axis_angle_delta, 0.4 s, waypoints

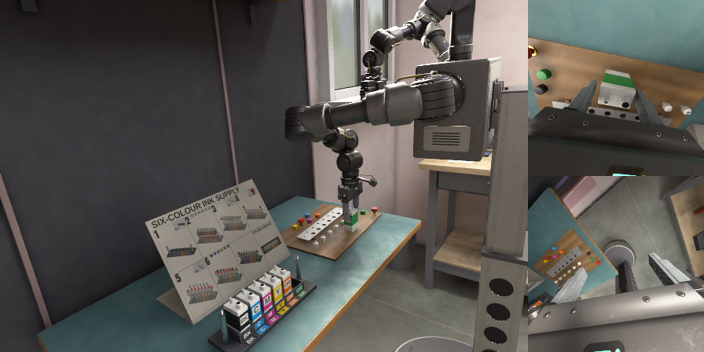R 420 -280 431, 0 0 -100, -42 -91 0, 110. L 368 106 75, 0 0 -100, 5 100 0, 67. Base. Camera -133 1209 606, 61 -74 -28, -78 -61 -10

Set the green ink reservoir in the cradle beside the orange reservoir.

right position: 0.0 0.0 0.0
left position: 0.0 0.0 0.0; gripper: 4.3
base: 0.0 0.0 0.0
